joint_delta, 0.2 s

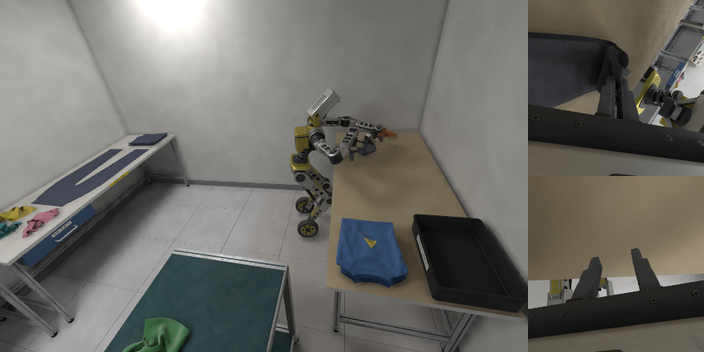R joints 115 79 -95 135 -72 100 -120, 287 -281 932, 0 0 -100, -4 -100 0, 42. L joints 85 3 -98 35 -40 106 -26, 456 5 854, -69 -38 -62, -54 -30 78, 5. Torso joints 299. Base. Camera -172 -1970 1913, -11 84 -54, 99 5 -13

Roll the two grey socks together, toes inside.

L489484497459494513478499
